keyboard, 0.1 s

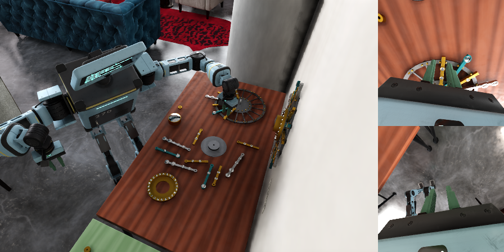R -584 922 596, 0 100 -1, -83 0 -56, 26. L 223 1040 1053, 0 100 0, -64 0 77, 26. Base. Camera 1120, 0 74 67, 100 0 0

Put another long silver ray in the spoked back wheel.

L> a13 s20 e3
